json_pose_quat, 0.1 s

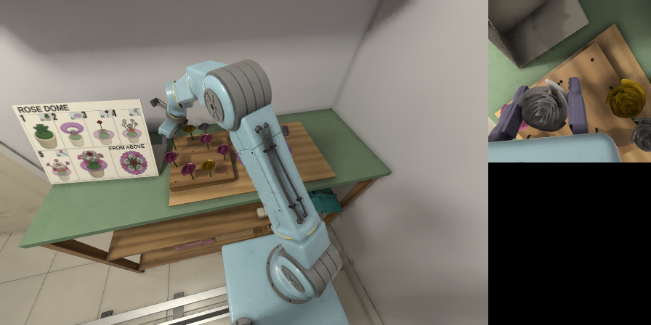R 597 340 913, 19 42 -89, 90 -43 -1, 51. Camera 15 169 1369, 62 -13 -77, -21 -98 0
{"arm": {"position": [0.597, 0.340, 0.913], "rotation": [0.131, -0.823, -0.516, -0.197], "gripper": 0.051}}

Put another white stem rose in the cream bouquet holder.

{"arm": {"position": [0.597, 0.340, 0.923], "rotation": [0.129, -0.823, -0.517, -0.197], "gripper": 0.041}}
